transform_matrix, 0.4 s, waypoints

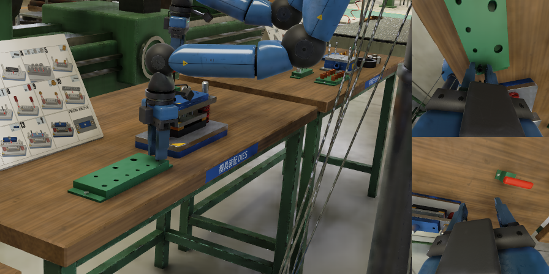R 568 -268 188, 5 -1 -100, 4 -100 1, 65. L 502 228 44, 0 0 -100, 68 -73 0, 25. Base. Camera 203 1577 529, 13 -94 -30, -99 -16 7
right matrix: 0.998 0.044 0.047 0.568 0.044 -0.999 -0.008 -0.268 0.047 0.010 -0.999 0.188; gripper: 0.065
left matrix: 0.733 0.680 -0.004 0.502 0.680 -0.733 -0.003 0.228 -0.005 0.000 -1.000 0.044; gripper: 0.025
base: 0.000 0.000 0.000

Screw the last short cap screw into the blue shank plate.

right matrix: 0.998 0.029 0.048 0.567 0.029 -1.000 -0.008 -0.268 0.048 0.009 -0.999 0.189
left matrix: 0.734 0.679 -0.002 0.502 0.679 -0.734 -0.001 0.228 -0.002 0.000 -1.000 0.044; gripper: 0.000
base: 0.000 0.000 -0.001
